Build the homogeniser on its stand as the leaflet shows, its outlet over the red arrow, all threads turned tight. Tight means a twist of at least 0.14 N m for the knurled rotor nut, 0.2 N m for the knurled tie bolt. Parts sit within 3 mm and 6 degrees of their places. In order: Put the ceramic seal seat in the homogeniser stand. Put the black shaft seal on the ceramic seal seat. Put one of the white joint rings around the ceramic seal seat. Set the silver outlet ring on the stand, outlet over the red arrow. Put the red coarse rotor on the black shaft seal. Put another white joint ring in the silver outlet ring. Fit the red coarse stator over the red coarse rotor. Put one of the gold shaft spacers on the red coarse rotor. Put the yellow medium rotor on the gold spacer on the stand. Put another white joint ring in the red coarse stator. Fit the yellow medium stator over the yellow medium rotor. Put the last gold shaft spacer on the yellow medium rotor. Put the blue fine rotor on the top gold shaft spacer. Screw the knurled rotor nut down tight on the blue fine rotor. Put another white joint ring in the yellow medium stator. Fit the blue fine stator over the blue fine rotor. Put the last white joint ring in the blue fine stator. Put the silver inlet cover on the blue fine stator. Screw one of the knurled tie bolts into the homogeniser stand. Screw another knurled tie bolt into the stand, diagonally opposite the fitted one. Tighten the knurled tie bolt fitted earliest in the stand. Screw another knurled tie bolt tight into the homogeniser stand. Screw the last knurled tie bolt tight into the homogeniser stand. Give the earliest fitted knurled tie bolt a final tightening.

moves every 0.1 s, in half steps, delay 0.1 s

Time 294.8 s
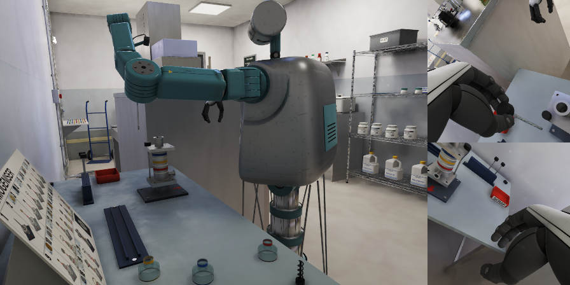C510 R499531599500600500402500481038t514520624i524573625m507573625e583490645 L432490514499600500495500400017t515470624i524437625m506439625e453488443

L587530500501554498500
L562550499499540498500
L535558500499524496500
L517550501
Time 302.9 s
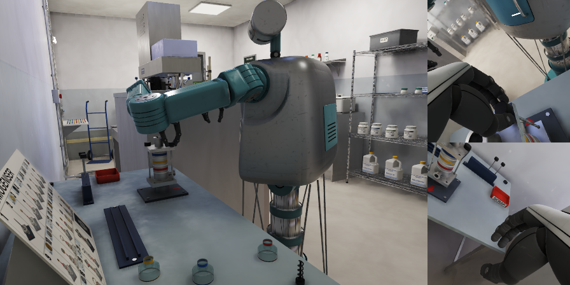C510 R499531599500600500402500481038t514520624i524573625m507573625e583490644 L457543515500600500416500446017t517469624i524437625m506437625e456510440

L501498502498452501500t500501500i500498500m500498500e513486457
L501500498499394502500t499500500i499499500
L501500498501378502500
L502500499502380499500
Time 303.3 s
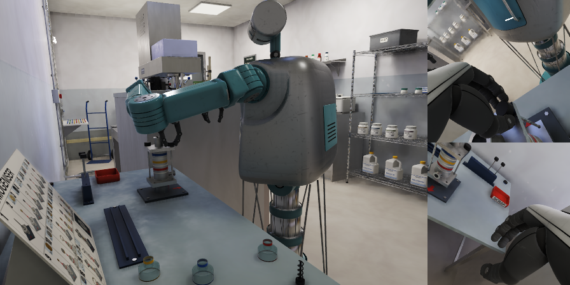C510 R499531599500600500402500481038t514520624i524573625m507573625e583490645 L457543516499600499423499436021t517471624i524435625m506435625e457509437

L500500500502386499500
L500500500502392499500t498496500i500505500m500505500
L502498499502398499500i501500500
L502498501502414501500t499501500m500505500
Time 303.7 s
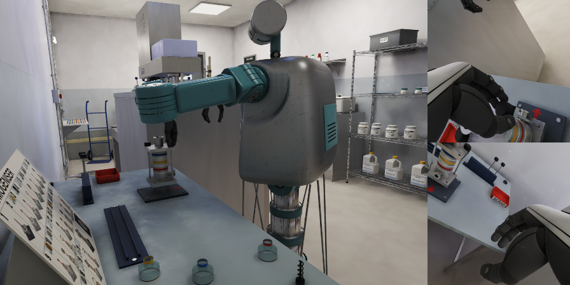C510 R499531599499600500402499481038t514520624i524573625m507573625e583490645 L457543515500600499505499400020t515471624i524436626m506436626e467501420

L501500502502480499500t501494499i499504499m500503499
L500500500500552500500t503482495i498510498m500508496
L499500498500592500500t504473490i497514496m500512494
L498500501500604500500t503472489i498515495m500513494
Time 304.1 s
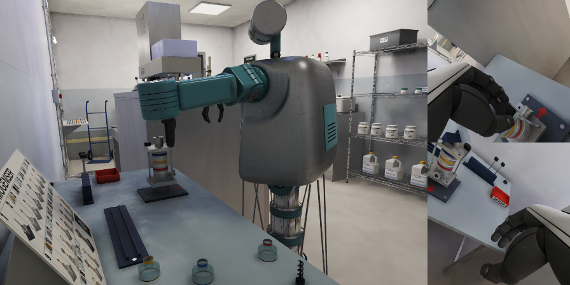C510 R499531599500600500402500481038t514520624i524573625m507573625e583490645 L458543515500600499513499401018t516469624i524437625m506437626e467501420

L499500502500610500500m499514493
L501500502500618500500t502474489m499513493e454536580
L501500502500622500500t501482494i498509497m499509496
L501498502500624500500t500496499i499502500m501502500
